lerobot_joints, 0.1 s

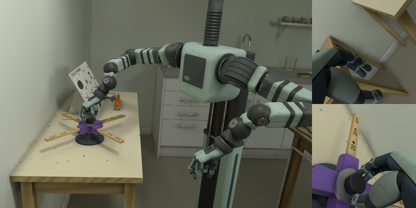R joints 61 70 106 115 51 39 -56, 481 -314 104, 1 0 -100, 99 -12 1, 27, tips 8 19 104, 20 59 105, 5 57 105, -9 35 48. L joints 121 117 49 139 54 14 -103, 302 318 117, -1 1 -100, -88 48 2, 34, tips 12 -16 104, 20 -63 106, 5 -63 105, -8 -34 56. Torso joints 795. Base. Camera 877 920 620, -50 -81 -31, -86 51 7
{"right_j1.pos": 60.9, "right_j2.pos": 70.5, "right_j3.pos": 105.6, "right_j4.pos": 114.8, "right_j5.pos": 51.4, "right_j6.pos": 39.2, "right_j7.pos": -55.6, "right_grip.pos": 33, "right_thumb_x.pos": 7.5, "right_thumb_y.pos": 19.0, "right_thumb_z.pos": 104.1, "right_index_x.pos": 19.9, "right_index_y.pos": 59.1, "right_index_z.pos": 105.5, "right_middle_x.pos": 4.7, "right_middle_y.pos": 57.4, "right_middle_z.pos": 104.6, "right_ring_x.pos": -8.7, "right_ring_y.pos": 35.4, "right_ring_z.pos": 47.7, "left_j1.pos": 120.6, "left_j2.pos": 117.0, "left_j3.pos": 48.9, "left_j4.pos": 138.8, "left_j5.pos": 54.0, "left_j6.pos": 14.2, "left_j7.pos": -102.5, "left_grip.pos": 43, "left_thumb_x.pos": 12.3, "left_thumb_y.pos": -15.8, "left_thumb_z.pos": 104.2, "left_index_x.pos": 20.2, "left_index_y.pos": -62.9, "left_index_z.pos": 105.8, "left_middle_x.pos": 4.8, "left_middle_y.pos": -62.8, "left_middle_z.pos": 105.5, "left_ring_x.pos": -8.0, "left_ring_y.pos": -33.8, "left_ring_z.pos": 55.6, "t1.pos": 794.9, "forward.pos": 0.0, "left.pos": 0.0, "turn_left.pos": 0.0}

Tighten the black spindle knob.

{"right_j1.pos": 63.2, "right_j2.pos": 65.6, "right_j3.pos": 105.3, "right_j4.pos": 114.2, "right_j5.pos": 62.9, "right_j6.pos": 45.5, "right_j7.pos": -38.1, "right_grip.pos": 15, "right_thumb_x.pos": 17.0, "right_thumb_y.pos": 27.0, "right_thumb_z.pos": 103.1, "right_index_x.pos": 19.2, "right_index_y.pos": 54.1, "right_index_z.pos": 104.2, "right_middle_x.pos": 4.9, "right_middle_y.pos": 57.0, "right_middle_z.pos": 104.9, "right_ring_x.pos": -8.7, "right_ring_y.pos": 35.5, "right_ring_z.pos": 50.2, "left_j1.pos": 120.7, "left_j2.pos": 116.9, "left_j3.pos": 48.7, "left_j4.pos": 138.6, "left_j5.pos": 53.9, "left_j6.pos": 14.2, "left_j7.pos": -102.6, "left_grip.pos": 44, "left_thumb_x.pos": 12.4, "left_thumb_y.pos": -15.6, "left_thumb_z.pos": 104.2, "left_index_x.pos": 20.2, "left_index_y.pos": -62.9, "left_index_z.pos": 105.8, "left_middle_x.pos": 4.7, "left_middle_y.pos": -62.8, "left_middle_z.pos": 105.4, "left_ring_x.pos": -8.1, "left_ring_y.pos": -33.8, "left_ring_z.pos": 54.9, "t1.pos": 794.9, "forward.pos": -0.1, "left.pos": 0.0, "turn_left.pos": 0.0}
